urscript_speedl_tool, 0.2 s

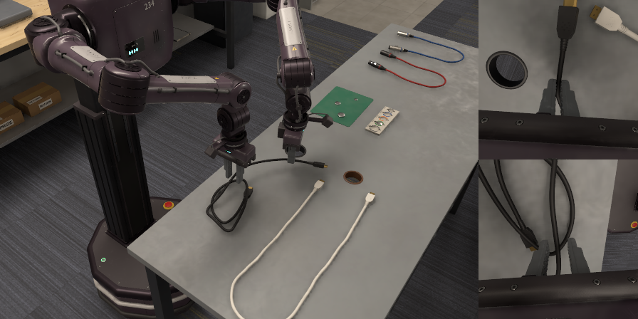R -12 914 958, 0 100 0, -82 1 57, 26. L 155 913 1035, 0 100 0, -24 0 -97, 6. Base. Camera 956, 0 66 75, 100 0 0

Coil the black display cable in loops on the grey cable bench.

speedl(in_tool([0.000, 0.000, 0.000, 0.00, 0.00, 0.00]), a=5) # right
rq_move(254) # right
speedl(in_tool([0.000, 0.000, 0.000, 0.00, 0.00, 0.00]), a=5) # left
rq_move(255) # left
set_base([0.000, 0.000, 0.00])
